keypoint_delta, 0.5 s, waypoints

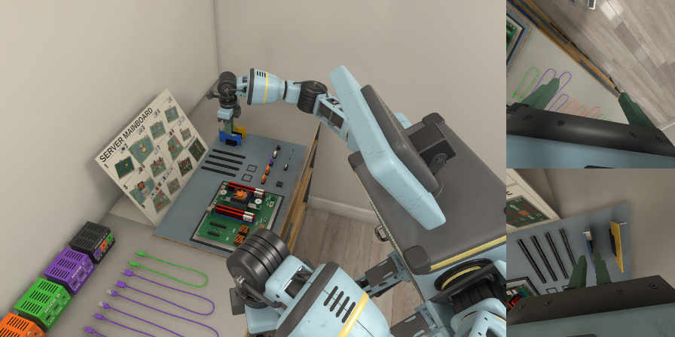R -90 858 1119, 0 100 1, 33 -1 95, 16. L 10 648 269, 0 100 0, 18 0 -98, 110. Base. Camera 947, 0 69 72, 100 0 0

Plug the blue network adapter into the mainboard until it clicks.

R500515500 L500500500 B500500500
